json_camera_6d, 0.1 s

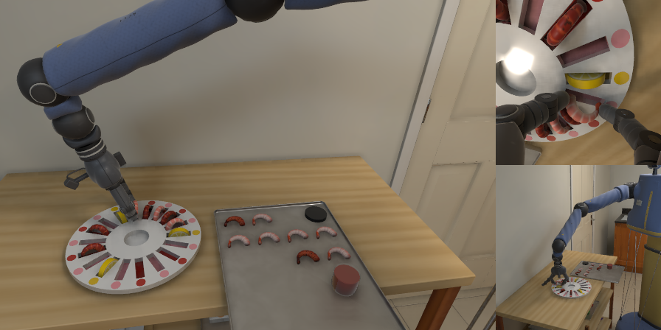R -303 113 846, 23 78 59, -55 -40 74, 82, tips 0 -23 177, 15 125 157, -15 38 179. Base. Camera 567, 3 -87 -49
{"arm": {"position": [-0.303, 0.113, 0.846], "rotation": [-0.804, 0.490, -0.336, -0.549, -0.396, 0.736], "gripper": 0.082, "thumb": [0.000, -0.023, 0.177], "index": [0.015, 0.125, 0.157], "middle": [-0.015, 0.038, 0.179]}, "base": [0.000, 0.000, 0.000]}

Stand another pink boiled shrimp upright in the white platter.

{"arm": {"position": [-0.303, 0.113, 0.847], "rotation": [-0.790, 0.500, -0.354, -0.570, -0.388, 0.724], "gripper": 0.067, "thumb": [0.000, -0.017, 0.174], "index": [0.015, 0.127, 0.156], "middle": [-0.015, 0.030, 0.178]}, "base": [0.000, 0.000, 0.000]}
